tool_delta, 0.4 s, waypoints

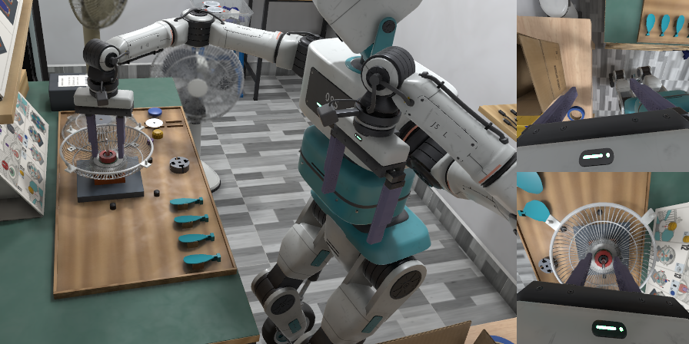R -299 763 1105, 0 100 0, -100 0 -6, 52. L 218 558 696, 0 100 0, -45 0 89, 128. Base. Camera 865, 6 58 81, 99 -10 0

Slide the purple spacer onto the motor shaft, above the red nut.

R501499484500500500500 L500500500 B500500500
